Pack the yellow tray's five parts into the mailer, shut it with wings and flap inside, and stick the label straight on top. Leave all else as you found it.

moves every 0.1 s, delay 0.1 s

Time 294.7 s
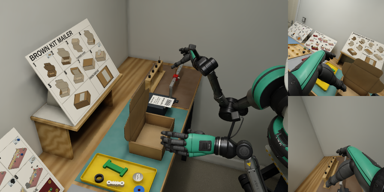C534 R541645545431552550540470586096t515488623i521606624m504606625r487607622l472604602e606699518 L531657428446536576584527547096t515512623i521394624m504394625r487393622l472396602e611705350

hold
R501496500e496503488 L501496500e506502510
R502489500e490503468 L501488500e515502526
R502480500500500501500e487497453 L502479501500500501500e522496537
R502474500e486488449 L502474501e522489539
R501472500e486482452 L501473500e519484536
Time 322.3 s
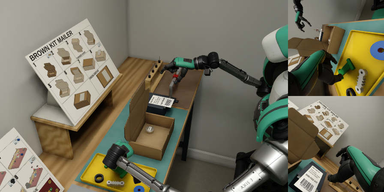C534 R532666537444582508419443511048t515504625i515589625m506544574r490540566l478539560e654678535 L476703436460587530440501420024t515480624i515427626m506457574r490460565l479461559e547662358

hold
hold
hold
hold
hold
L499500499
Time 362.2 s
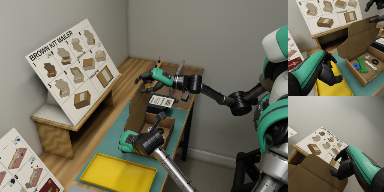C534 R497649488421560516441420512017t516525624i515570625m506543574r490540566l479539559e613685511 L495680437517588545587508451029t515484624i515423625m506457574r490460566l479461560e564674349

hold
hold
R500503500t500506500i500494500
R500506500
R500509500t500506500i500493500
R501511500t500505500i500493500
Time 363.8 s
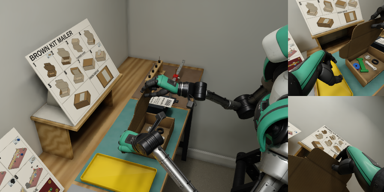C534 R503657486422560516441420512000t515539625i515563626m506544575r490540566l478539560e621689510 L494680436518588545587507451029t515484624i515423625m506457574r490460566l479461560e564674349

Rt505533482i507466483m500500497r500500497
R501500500i506472485m500500497r500500497l501501497 L500499499501499500500
R503501499m500500497r500500497 L499498498503496499500
R505504498500499501500m500500497r500500497l501500498 L498497497505493498500
R507507497m500500497r500500497l500500498 L496496497508490497500
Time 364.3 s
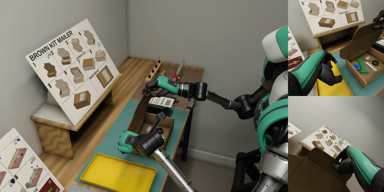C534 R504657485422561516440421512000t516542623i516556624m506544570r490540561l479540555e621689510 L494680436517586547588508454029t515484624i515423625m506457574r490460566l479461560e564674349

R508511497 L495495496510487496500
R507515497500500500500t504528485i506472485m500500497r500501497l500500498 L494495495511486495500
R505517498t502516493i503483493m500500499r500500499l500500499 L493494495512485495500
R503517499t500499500i500497499m500500501r500500501l500500501 L491495497512485494500
R501517500t500495501i500498499 L486496501512485494500t500495500i500504500
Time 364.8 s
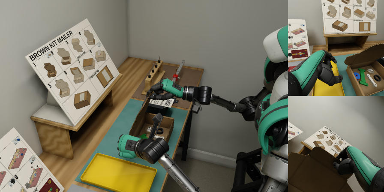C534 R508660484421559515442419511000t515548621i516560625m506544566r490540558l479540553e627691509 L491676434510574566597507478029t515484624i515423625m506457574r490460566l479461560e570678350

R501517500t500493502i500497499 L479496507511486495500
R502514500t500494501i501498499e508501502 L476496512510487496500t500495500i500504500
R502516500t500495501i500498499 L478498517508490497500i500503500
R501518501t500487502i500504500m500499502r500500502l500500502 L483499518505493498500t501487498i501513498m501500498r500500498l500500498
R500520501t500483502i500511500m500498505r500501503 L490500514502496499500t499500500i499500500m500499500r500499500l500501500
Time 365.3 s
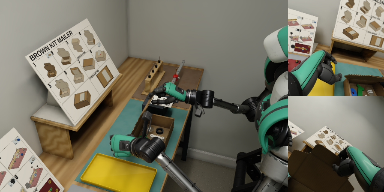C534 R511663483420559515442419511000t515541622i515565625m506545568r490540560l478540554e631692509 L482674439501562579600501498022t515479624i516427625m506457574r490460566l479461560e570683358

R498522502t500485501i501511500m500498505r500500504l500500503 L495501508t501490498i501510498m500500499r500500499l500500499
R496524502i501507500m500498504r500500504 Lt499505501i499496501m500500501r500500501l500500501
R495522503t500496500r500500502 Lt500505501m500500501
R494521503m500499502r500500502l500500501 Li499494501
R492520503i501490500 L499500500
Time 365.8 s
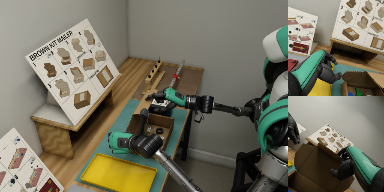C534 R511670483421559515442419511028t515523624i515587625m506543575r490540565l478540558e635693508 L480674443498560580600500502016t515475624i515431625m506457574r490460566l479461559e569684362

R492518503i501486500l501500501
Ri501483499m500500499l501499501
R501501501i501483499m500501498
R507490501i501483499
R510479503i501485499
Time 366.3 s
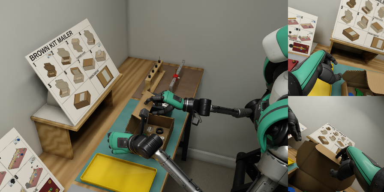C534 R510674483421559515442419511026t515522624i515581625m506543575r490540566l479539559e635693507 L480674443498560580600500502020t515478625i515429625m506457574r490460566l479461560e569684362

R510473512i500489499e495494517
R508472525499500499500e497491526
R507477533497500498500i499498500e500489529
R507484534493500497500t500499500i499501500e504489526
R508492530488500496500i500506501e507491521
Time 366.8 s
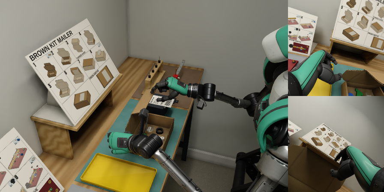C534 R514662493422562513440421514019t515522624i515567624m506544574r490540566l479539559e635690516 L480674443498560580600500502020t515478625i515429625m506457574r490460566l479461560e569684362

R508498526484500494500i500507501e508492516
R507501522483500493500i500504501e507493513
R507501521482500493500i499500500e506493512
R507502520482500493500e506494512
R507502520482500493500i500499500e506494512
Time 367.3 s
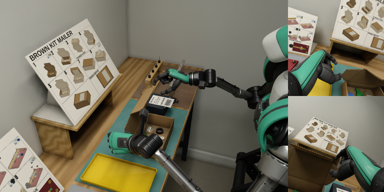C534 R519661505429570494432435535023t515521624i515573625m506544574r490540566l479539559e639686525 L480674443498560580600500502020t515478625i515429625m506457574r490460566l479461560e569683362

R507502520482500493500
R508502521482500493500
R506503521482500493500t500501500i500498500
R502506522482500493500t501508499i501491499m500500498r500500499l500500499
R496510523482500493500t500502500i500498500m500499500r499500500l500500501
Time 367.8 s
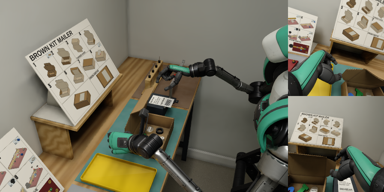C534 R522663514438572470426458552021t515522624i515572625m506544574r490540566l479539559e642683530 L480674443498560580600500502020t515478625i515429625m506457574r490460566l479461560e569684362

R491513525482500493500t500499500i500501500m500500501l500500501
R487516526482500493500t499497501m500500501
R485518526482500493500i499502500
R484518524483500493500
R483516519485500494500
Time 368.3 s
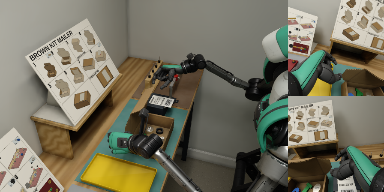C534 R518670525445567450423483561020t515522624i515571625m506543574r490540566l479539560e640680534 L480674443498560580600500502020t515478625i515429625m506457574r490460566l479461560e569684362

R484513511488500495500
R487508502492500497500
R491503497
hold
R499500499
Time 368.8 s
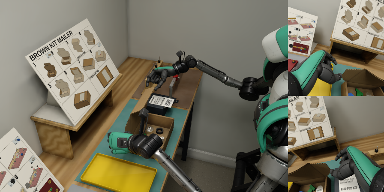C534 R511675530450560437422500563020t515522625i515571625m506543574r490540566l479539560e632679533 L480674443498561580600500502020t515478625i515429625m506457574r490460566l479461560e569684362

hold
hold
hold
R499499497t500503500i500498500 L501500503t500496500i500502500
R498499493t500506500i500496500 L503500507t500494500i500505500
R496499488t500506500i500496500 L506499513t500494500
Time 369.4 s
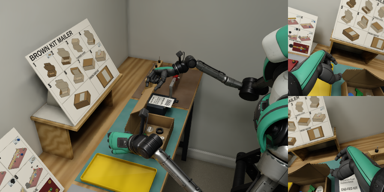C534 R511675529450560438422500563019t515523625i515571625m506543574r490540566l479539560e632679533 L480674443498560580600500502019t515477625i515429625m506457574r490460566l479461560e569684362

R494499484500499499500t500505500i500495500 L508499517500500499500t500495500i500505500
R493499482t500505500i500495500 L508500520t500495500i500505500
R494499483t500504500i500495500 L508500519t500496500i500505500
R495500486t500505500i500495500 L507500515500499500500t499495500i500505500
R497499491t500505500i501495500 L505499510t500495500i501505500
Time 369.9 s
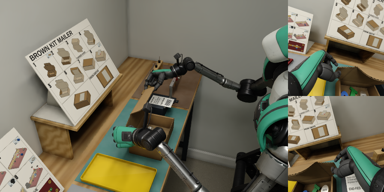C534 R508675521451561437422501562007t515532625i515564625m506543574r490540566l479539560e629680531 L483674452499560580600499502007t515468625i515437626m506457574r490460566l479461560e568685367

R499500495t500505500i501495500 Lt500495500i501506500
R500500498t500505500i501495500 Lt500495500i500506500
Rt500505500i500495500 L500500500t500495500i500506500
Rt500505500i500495500 Lt500495500i501506500
Lt500493497i501508497
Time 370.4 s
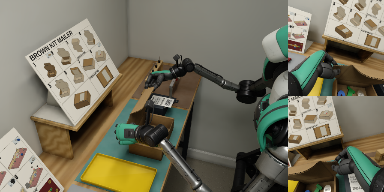C534 R507675519451560437422501562000t515539625i516557626m506543574r490540566l479539560e628681530 L485674454498560580600500503000t515462625i516445626m506457574r490460566l479461560e569686368

Rt501513495i502488495m500500499r500500498l500500499 Lt502482492i504519491m500500497r500500497l500500498
Rt503523489i505477488m500500497r500500497l501500497 Lt504470485i506526485l501500497
R501500499500502501500t504530484i506471483 L501500500501498500500t504468484i505526484m500500497r500500497
R503500499499506501500i506472485m500500497r500500497l501501497 L503500499502494500500i506527485m500500497r500500497l501499497
R506500498498510502500m500500497r500500497 L505500498503490501500i506528485m500500497r500500497
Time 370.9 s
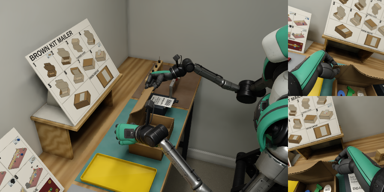C534 R507675519450560438422500563000t515542624i516554625m506543572r490540564l479539557e628681529 L485674454498560580600499503000t515459624i517448625m506456571r490460563l479461557e569686369

R508500497497514503500m500500497l501500498 L508501499504485501500t505471486m500500497r500500497l500500498
R509501495497517504500m500500497r500500497l500500498 L510502499504482501500i506529484m500500497r500500497l500500498
R509501495496519505500 L511502500505481501500
R508501494497519505500t505528486i506471484m500500497r500501497l500501498 L510502501505481502500m500500497r500499498l500499498e527511519
R507501493497519505500 L510502502504481502500e522508515
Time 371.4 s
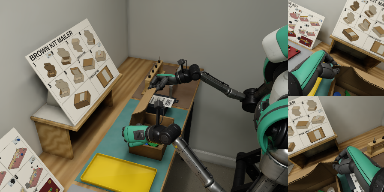C534 R510675517433554450440500580000t514543623i516554625m506544567r490540560l479540554e633688519 L488674454476554581596500529000t514459623i517447625m506456566r490460559l479460553e580692375

R506501492498519504500m500500497r500501498l500501498e504512464 L510502504503481502500e517505513
R506501490498520503500e502508471 L510502505503481502500t507472486m500499498r500499498l500499499e513504514
R505500489499519502500e499505478 L510502507502482501500e508502514
R503500487499517502500t508527486m500501499r500501499l500501499e497503483 L511502509501483501500e502501514
R501500485499512502500e495502489 L510501511501487501500r499498499e498500511
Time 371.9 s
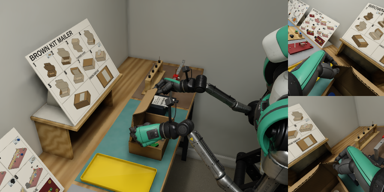C534 R513676515417549472468500595000t513544623i516555625m507544564r490541557l478541552e635694503 L491674454451548573583500556000t513458623i517447625m506456563r490458557l478459552e589695382

R500500483500507501500e496501494 L510501514501492501500e496500508
R499500482500503500500t507526487r500502499e495500498 L510501516e494499506
R497499482e495499501 L509501516e493498504
R496500485t503514495i503484494r499500500e495498505 L506501514t502485494i503516493e491498501
R496499489t499501499i500501500r500499500e496498508 L504501511t498499499i501500500e490497498
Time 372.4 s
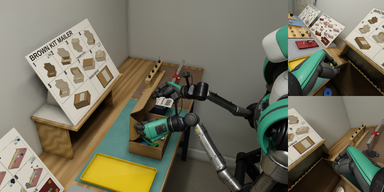C534 R514676509413547486484500599000t515543623i516555625m507545563r490543556l478542551e633694500 L495674458438546564572500570000t516458624i516447626m506455563r490457556l478458551e587695385

R498500494500498500500t498501499e499498509 Lt498500500i500499500e492498496
R500500498500497500500t498501499i500501500r500499500 L501502502500503499500t499501500i500500499
R501501503500495500500t498499499i500500499 L499502497500504499500t499501499i500500499
R501501506500494500500t499499499i500500499 L497502494499506499500t499502499i500500499
R501501508500492500500t499489500i499506499m500500502r500498502l501499503 L497501492499508500500t500509500i499493499m500501504r500502504l501502502
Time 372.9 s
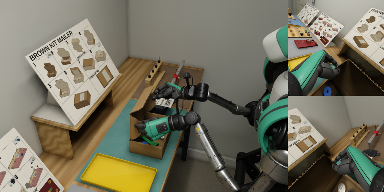C534 R513675507413547484482500598000t515541624i516559626m507545563r490542556l478542551e633694504 L497674460440546565574500568000t515460624i516442626m506455563r490457556l478458551e585694383

R502500509500489499500t500485501i499513499m500499507r500499506l500499503 L497500491500511500500t500514501i498487499r500501503l501502503
R505499509501486498500t500487501i499513499m500500505r500499505l501498506 L499499489499514499500t500512501i498486499m500502505r500502507l500502505
R509499510502484498500i500509499m500500502l500499503 L501498487498516498500m500500506r500500504l500501504
R511499510502483497500i500501500m500500505r500500502l500500503 L503498486497517498500i500500501m500500505r500500504e490487460
R511498509502482496500i500497501r500500502l500500502 L504497486496518498500i501503501m500499505r500500502l501500502
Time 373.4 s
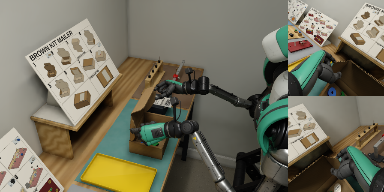C534 R515676510418548470465500594017t514527624i515573625m507544569r490540561l478540556e639691516 L496674456453548574584500554016t515474624i514428625m506457568r490459561l478461556e583692371

R509497510503481495500t500499500i500496501r500500502 L501497486495519498500t500501500i501504500m500500502r500500502
R505498513504480495500r500500502 L496498486495519499500m500500502r500500502l500500502
R501498516504480496500i500497500r500500502l501500501 L491498486495519499500
R498499518504481496500m500500501r500500502 L488498486495519499500r500501501l500500501
R496499518503481496500t501500500 L486497487496520499500
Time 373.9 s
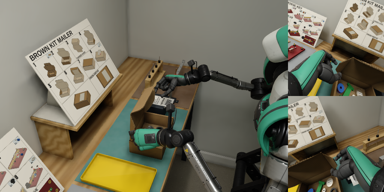C534 R520675516438556446434499575018t514525624i515571625m507544573r490540565l478540558e645678536 L497674449482556581598501521017t515476624i515430625m506457574r490459565l478461559e575681351

R494499517503481497500l500499501 L486498489497520499500
R491499515502481498500 L484498492498519499500
R488500513501481499500 L483498497499519499500
R485500511500481499500 L481499500501519499500
R484499509499481500500 L481499501502519500500
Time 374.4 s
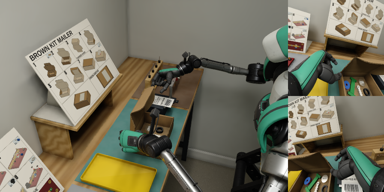C534 R517675523461561431413500549017t515525624i515570625m507544574r490540566l479539560e640665548 L491674445511561579599500487017t515476624i515430625m506457574r490460566l478461559e564667341

R486499506499483501500 L484499502502516500500e481495514
R490499504499487501500 L489499502501512500500
R495499502500493500500 L494499501501508500500
R498499501500497500500
hold
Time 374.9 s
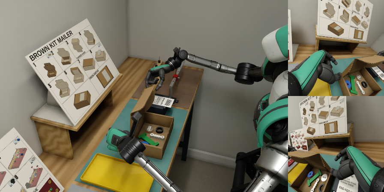C534 R512674526480560422403500525017t515525624i515570625m507544574r490540566l479539560e627664546 L484674445531559575593500462017t515476624i515430625m506457574r490460566l478461559e556664347

hold
hold
R498499500500498500500t500493500i500506500 L498500502500502500500t500506500i499494500
R495498500499495500500 L496499504501505500500
R490498500498490501500t500495500i500504500 L494497508502509500500i500496500
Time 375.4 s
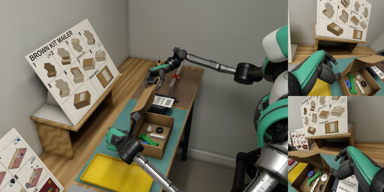C534 R512674526481559422403500524019t515523624i515571625m507544574r490540566l479539560e626664545 L484673446532559574592500461019t515477624i515429625m506457574r490460566l478461559e555665348

R486498500497487501500 L491497510502512499500
R484497500497485501500 L490496512503513499500
R484496499498485501500 L490496513503513499500
R486496494498487501500 L494496514503511500500
R489496489498490501500 L499497516502509500500
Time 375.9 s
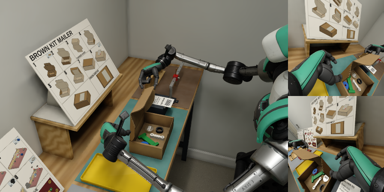C534 R506673526498555417400499502026t515518624i515575625m507544574r490540566l479539560e609660541 L480672451547555569582501443026t515482624i515425625m506457574r490460566l478461559e548665360

R493498484 L505499517501505500500
R496499482500498500500 L509499518
R500500481 L511499516
R502500482t500503500i500497500 L513500514t501497500i500502500
R504500483t500505500i500495500 L514501512t501495500i500504500
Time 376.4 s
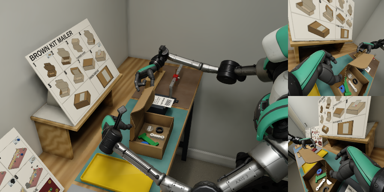C534 R502672519506554416400498492026t515518624i515575625m507544574r490540566l479539560e602658537 L483671459553554566577502437026t515481624i515425625m506457574r490460566l478461559e545665367

R505500483500500501500i500495500 L516501511
R507500484500500502500t501502500 L516500510501500502500t501497500i500504500
R510502485501500503500t502512498i501488497m500500498r500501498l500501498e516510504 L518501508501500504500t502494499i500506499m500500499
R514505486502500506500t504523494i503479493m500500497r500500497l501500497 L520504505502500506500t503483496i502516496m500500497r500500497l501499498
R518508487503500510500t504526492i503478492m500500497r500500497l501500497 L523508502503500509500t505473492i504525492m500500497
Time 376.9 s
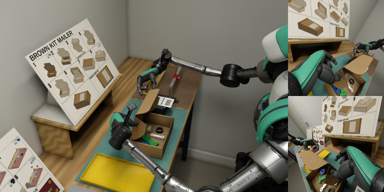C534 R504672511505554416400496492020t513522624i515569625m507544574r490540566l479539560e607663537 L489672463552555566577504437020t513478624i515430625m506457574r490460566l478461559e548667365

R522512489503501514500t501494502i498511503m499500502r500500502l500500502 L525513498504500514500t504480494i502518494m500500497r500500497l501500497e523513478
R525516490504500517500t501487504i498516505m499500502r500500502l500500502 L526516495505500517500t501510503i497487504m500500502r500500502l500500502
R524521490505500518500t500486503i498518504m500500502r500500502 L525521494505500518500t500514503i497483504m500500502r500500502l500500502
R521522493505500518500t501491502i500505501m500500501r500500501l500500501 L522525494505500518500t500515503i498481504m500500502r500500502l500500502
R518524496505500518500i500499500 L519524493505500518500i499490501m500500502r500500501
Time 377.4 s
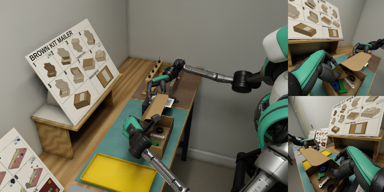C534 R515679506490560421404472491019t514523625i515571626m506544574r490540565l479539559e624673538 L502678462537561570573527438014t515473624i515432625m506457573r490460565l479461559e559674355

R516524498505500517500t501499500 L518522491505500517500t500506500i499495500r500500501
R512521499504500514500i500496499 L517512485501499513500t501510500i500492500
R508515499503500510500t501503499i500495499 L517499480496497509500t500506500i500498500
R504509500t500504499 L517487481491494504500t501507499i501497499
R501505500t501513498i501488498m500500499r500500499l500500499 L517482488487492500500t500503499
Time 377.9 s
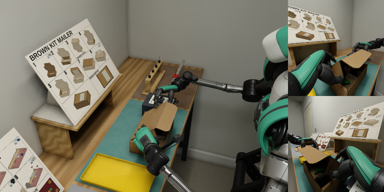C534 R522689504474562426415449488025t515518625i515573626m506544574r490540566l478539560e635681532 L510685456519566573565548441035t515488625i514418626m506457574r490460566l479461559e573677346

Rt501516497i501485497m500500497r500500497l501500497 L514481498485491498500t500501500i501499500
Rt501509498i501491498 L510483507484491497500t499499500
R500502501500500500500t501503499m500500497 L508485512484490497500t500498500
Rr500501498l500501499 L507487513484489498500t500499500
R500501501i500494499m500500498l500501499 L508491515484489498500
